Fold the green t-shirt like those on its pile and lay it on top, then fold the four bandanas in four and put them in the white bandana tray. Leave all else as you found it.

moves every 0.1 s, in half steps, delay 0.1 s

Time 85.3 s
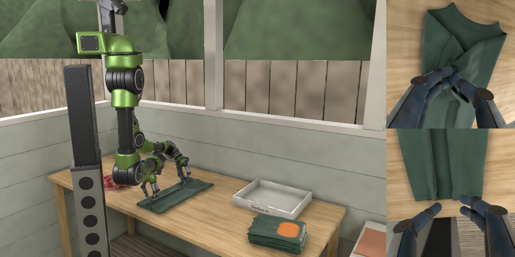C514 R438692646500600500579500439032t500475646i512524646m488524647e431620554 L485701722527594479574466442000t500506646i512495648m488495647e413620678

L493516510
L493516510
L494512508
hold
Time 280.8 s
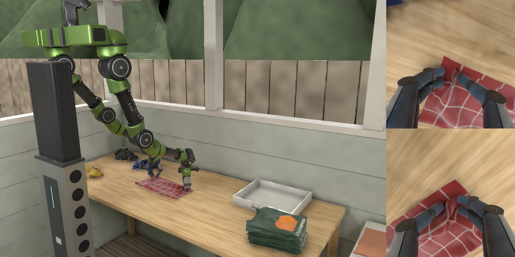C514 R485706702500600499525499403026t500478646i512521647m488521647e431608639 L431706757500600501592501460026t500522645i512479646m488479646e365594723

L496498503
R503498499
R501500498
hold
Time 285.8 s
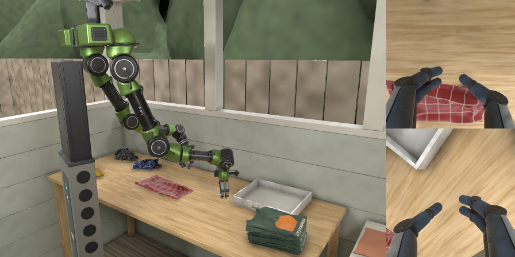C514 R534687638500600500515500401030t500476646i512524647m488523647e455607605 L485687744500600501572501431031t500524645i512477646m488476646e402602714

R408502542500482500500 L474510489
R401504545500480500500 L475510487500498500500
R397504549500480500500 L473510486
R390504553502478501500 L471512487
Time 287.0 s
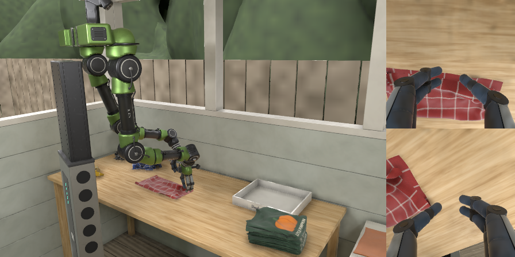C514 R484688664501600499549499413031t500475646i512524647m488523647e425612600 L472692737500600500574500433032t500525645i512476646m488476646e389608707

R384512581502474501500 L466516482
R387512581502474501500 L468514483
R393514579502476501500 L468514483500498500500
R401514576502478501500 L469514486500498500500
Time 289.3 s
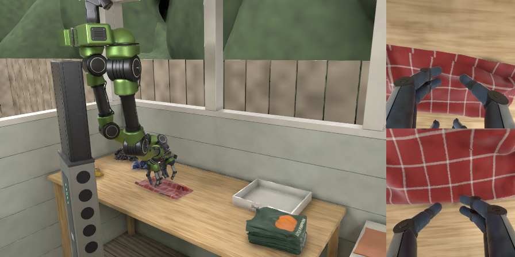C514 R436699703500600500577500436031t500475646i512524647m488523647e429610615 L458699730500600500577500436032t500525645i512476646m488476646e376611699

hold
R498512499 L500510500
R498522499 L500520500
R498532499 L500532500
R500538500 L501538498
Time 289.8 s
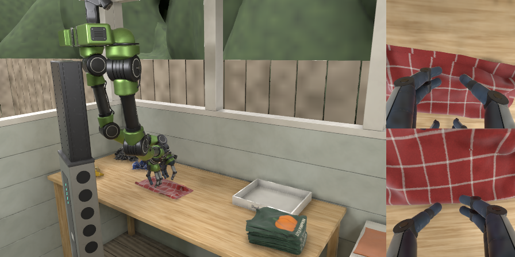C514 R436700703500600500577500436031t500475646i512524647m488523647e429610616 L458700730500600500577500436032t500525645i512476646m488476646e376611699

R501538498 L501538498
R501536498 L501534498
R501524498 L500524500
R500514500
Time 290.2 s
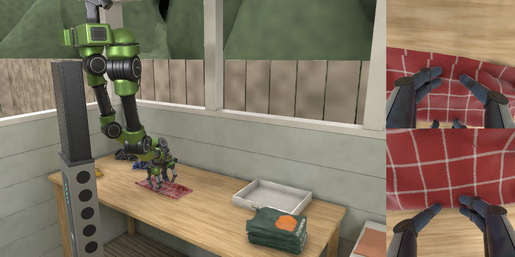C514 R436705703500600500577500436031t500475646i512524647m488523647e430610618 L458705730500600500577500436032t500525645i512476646m488476646e379611701

hold
hold
hold
hold
R498504499
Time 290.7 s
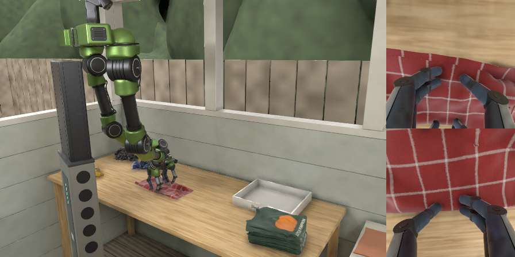C514 R436707703500600500577500436031t500475646i512524647m488523647e430610619 L458707730500600500577500436032t500525645i512476646m488476646e380611701

R498506499 L500504500
R498508499 L500508500
R500508500 L500508500
R500508500 L500508500
R500510500m500501500 L498508499
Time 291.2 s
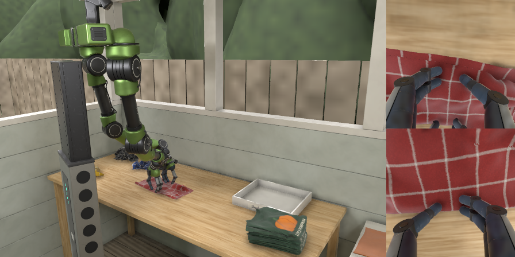C514 R436708703500600500577500436031t500475646i512524647m488523647e430609620 L458707730500600500577500436031t500525645i512476646m488476646e380610701

R500508500 L498506499
Rm500501500
Rt500499500 Li500500501
Lt500501501
hold
Lm500500501
hold
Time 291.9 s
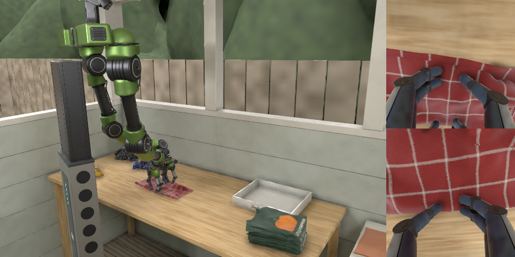C514 R436708703500600500577500436031t500475645i512524646m488524646e431609620 L458707729500600500577500436031t500525646i512476647m488476647e380610701

hold
R501506498t500504500i500496500m500496500 Lt500495500i500505500m500506500
hold
Ri500496500m500495500 Lt500494500i500506500m500506500
Rt500504500i500496500m500496500 Lt500495500i500505500m500506500
Rt500504500i500496500m500496500 L498506499t500495500i500505500m500506500
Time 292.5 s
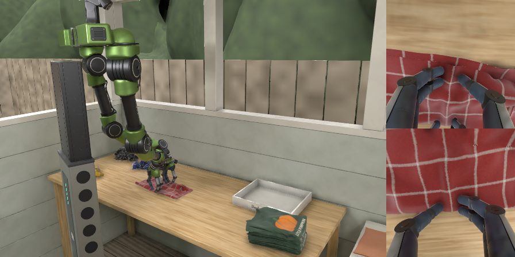C514 R436708703500600500577500436025t500479645i512521646m488520646e431609620 L458707729500600500577500436023t500521646i512480647m488481647e380610701

Ri500496500m500496500 Lt500494500i500505500m500506500
Rt500504500i500496500m500496500 Lt500494500i500505500m500506500
Rt500504500i500496500m500496500 Lt500494500i500505500m500506500
Ri500496500m500496500 L497506501t500494500i500506500m500506500
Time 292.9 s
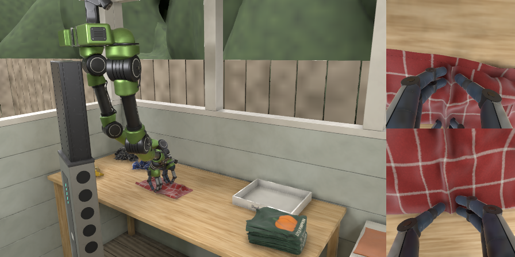C514 R436708703500600500577500436017t500482645i512517646m488516646e431609620 L458707729500600500577500436012t500515646i512485647m488487647e380610701

Rt500504500i500496500m500496500 Lt500494500i500506500m500506500
Ri500496500m500496500 Lt500494500i500506500m500506500
R498508499t500504500i500496500m500496500 Lt500494500i500506500m500507500
Rt500504500i500496500m500496500 Lt500494499i500506499m500507499
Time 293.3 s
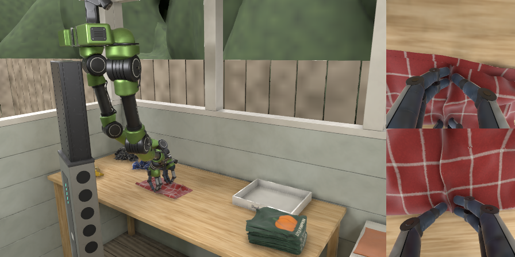C514 R436708703500600500577500436009t500486645i512513646m488512646e431609620 L458707729500600500577500436001t500509646i512491647m488492647e380610701

Rt500504500i500496500m500495500 Lt500498499i500507499m500503499
R499506497t500504500i500496500m500495500 L498506499i500507499
Rt500499500i500495500m500495500 Lt500494497i500504498m500506497
R500508496t500499500i500495500m500495500 Lt500490496i500505497m500509497
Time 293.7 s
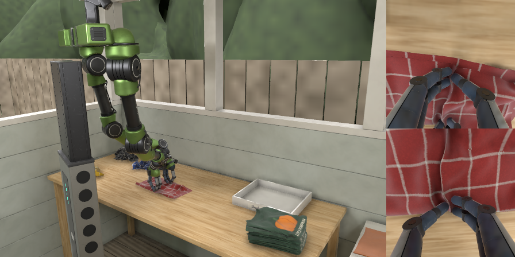C514 R436708704500600501577500436002t500489645i512509647m488508647e431609620 L458707730500600500577500436000t500510647i512495648m488493648e380610701

Ri500495500m500494500 Lt500487495i500507496m500511496
Ri500495500m500494500 L498506499
R499506497i500494500
Rt500502499i500498499m500498499
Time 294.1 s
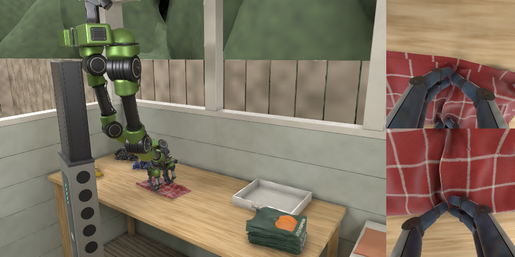C514 R437708703500600500577500436001t500486646i512504647m488503647e431609620 L458707729500600500577500436000t500508646i512494647m488494648e380610701

Rt500507498i500496498m500495498
Rt500511496i500494496m500493496
Rt500511496i500493496m500492496
hold
hold
Ri500492497
hold
hold
R496508498
hold
hold
R499508497
R499506497
hold
hold
R499508497
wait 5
R499506497
R497496496 L497496501
R497484496 L497482501
R496468498 L499468502
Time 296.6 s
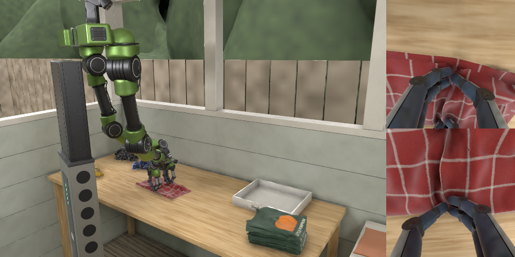C514 R437708703500600500577500436000t500487645i512504647m488503647e431610620 L458707729500600500577500436000t500508646i512494647m488494648e380611701

R498454499 L500456500
R498446499 L500448500
R499442497 L500444500
R501442498498500499500 L498444499
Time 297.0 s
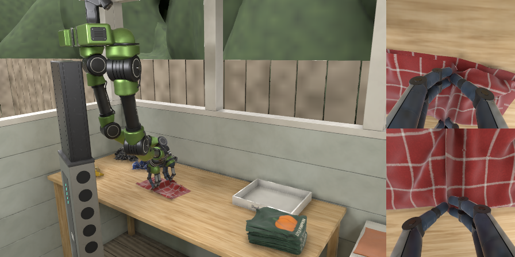C514 R436702703500600500577500436000t500488645i512504647m488503647e430610616 L458701730500600500577500436000t500507646i512494647m488494648e377611700

R500444500 L498446499
R498452499 L500452500
R498458499 L498460499
R498472499 L498474499
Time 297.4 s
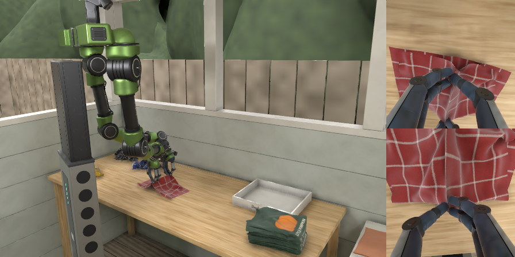C514 R436693703500600500577500436000t500488645i512504647m488503647e429611613 L458692730500600500577500436000t500507646i512494647m488494648e374611698

hold
hold
R500500500
hold
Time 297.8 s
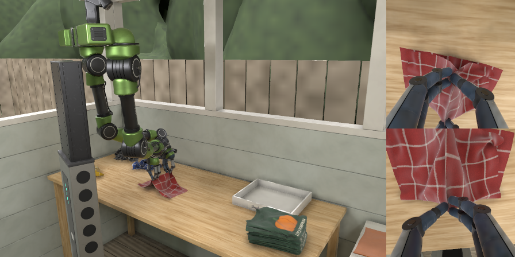C514 R436689703500600500577500436000t500488645i512504647m488503647e428611611 L458689729500600500577500436000t500507646i512494647m488494648e373612697

hold
hold
hold
L502502501
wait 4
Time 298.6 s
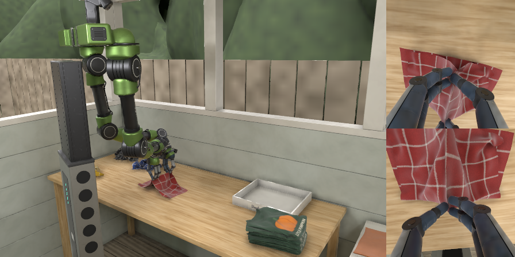C514 R436689703500600500577500436000t500488645i512504647m488503647e428611612 L458689730500600500577500436000t500507646i512494647m488494648e373611697

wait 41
R498508499 L500510500
R499518502 L500520500
R499528502 L500530500
R499534502 L500536500
R499538502 L498542499
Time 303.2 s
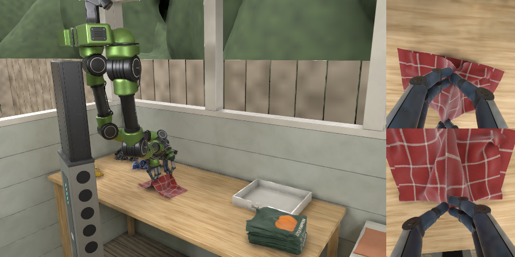C514 R436692703500600500577499436000t500488645i512504647m488503647e429611613 L458693730500600500577500436000t500507646i512494647m488494648e374611698

R499538502 L498542499
R499536502 L498540499
R500530500 L498534499
R498522499 L500524500
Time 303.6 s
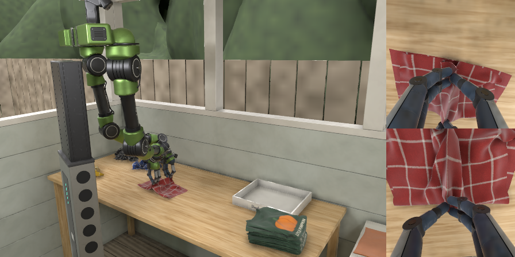C514 R436697703500600500577499436000t500489645i512503646m488502646e429611614 L458698729500600500577500436000t500507646i512494647m488494648e376611699

hold
hold
hold
hold
hold
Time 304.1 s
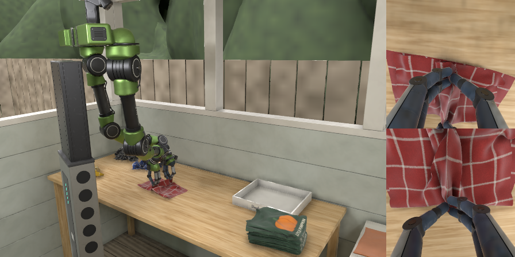C514 R436699703500600500577499436000t500489645i512503646m488502646e429610615 L458700729500600500577500436000t500507646i512494647m488494648e377611699

Lt500492496i500505497m500507496
Lt500505499i500493500m500494499
Lt500520500i500478500m500483499
Lt500523500i500473500m500478499
Lt500523500i500479500m500480500
Li500487500m500484500
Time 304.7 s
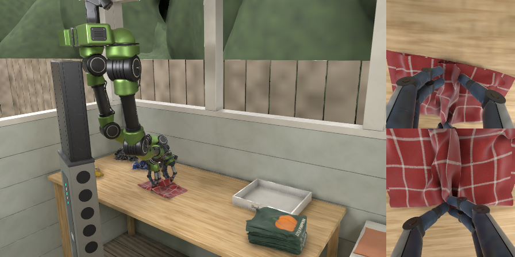C514 R436699703500600500577500436000t500489645i512502646m488502646e429610615 L458700730500600500577500436032t500525646i512474647m488478647e377611699

hold
hold
Li500499500
hold
hold
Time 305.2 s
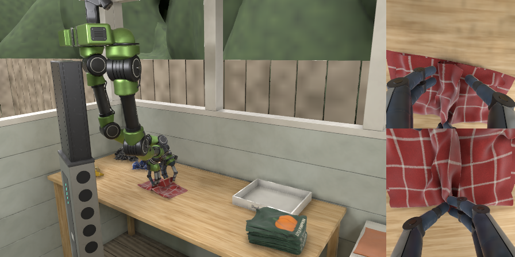C514 R436699703500600500577500436000t500489645i512502646m488502646e429610615 L458700729500600500577500436052t500535646i512466647m488466647e377611699

hold
hold
L497502501
hold
L497504501
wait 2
L500502500
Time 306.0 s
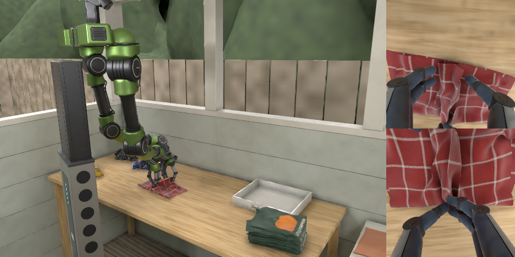C514 R436699703500600500577500436000t500489645i512502646m488502646e429610615 L458701730500600500577500436052t500535646i512466647m488466647e377611699

L500502500
hold
L500502500
hold
hold
L500504500
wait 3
L500508500
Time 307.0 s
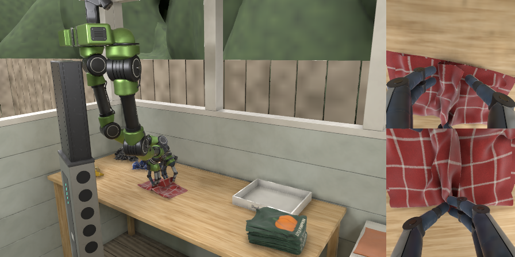C514 R436699703500600500577500436000t500489645i512502646m488502646e429610615 L458701730500600500577500436052t500535646i512466647m488466647e377611700

L500514500
L500522500
L501528498
L501528498
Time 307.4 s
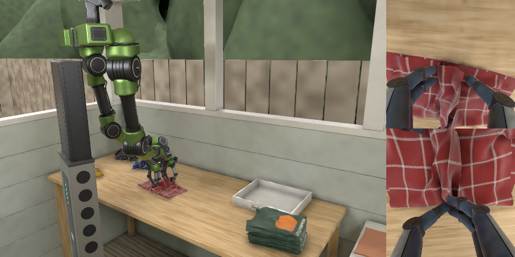C514 R436699703500600500577499436000t500489645i512502646m488502646e429610615 L458703730500600500577500436052t500535646i512466647m488466647e378611700

L501526498
hold
hold
L498506499
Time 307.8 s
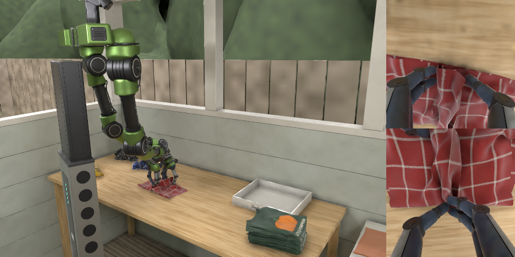C514 R436699703500600500577500436000t500489645i512502646m488502646e429610615 L459707730500600500577500436052t500535646i512466647m488466647e380610701

hold
hold
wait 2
L500504500
L500506500
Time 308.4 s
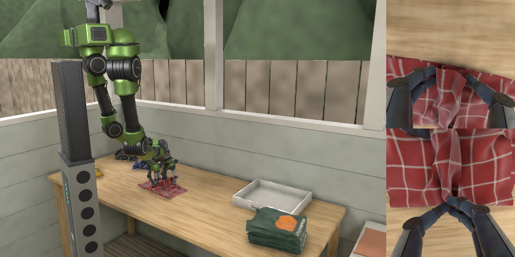C514 R436699703500600500577500436000t500489645i512502646m488502646e429610615 L458707729500600500577500436052t500535646i512466647m488466647e380610701

L500510500
L500510500
L498512499
hold
